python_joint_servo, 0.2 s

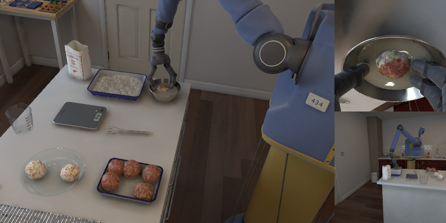R joints 22 126 -124 106 17 40 -68, -85 -790 960, 25 34 -91, -82 57 -1, 69, tips 0 -47 177, 15 45 178, -15 45 178. Torso joints 805. Base. Camera 1088 -60 1890, -67 -40 -62, -55 83 6
arm.servo_j([0.380, 2.202, -2.161, 1.858, 0.290, 0.695, -1.183])
arm.gripper.move(0.069)
arm.move_thumb(0.000, -0.047, 0.177)
arm.move_index(0.015, 0.045, 0.178)
arm.move_middle(-0.015, 0.045, 0.178)
torso.move(0.805)
base.move(0.000, 0.000, 0.000)

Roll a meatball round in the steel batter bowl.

arm.servo_j([0.340, 2.219, -2.128, 1.894, 0.269, 0.639, -1.190])
arm.gripper.move(0.071)
arm.move_index(0.015, 0.046, 0.178)
arm.move_middle(-0.015, 0.046, 0.178)
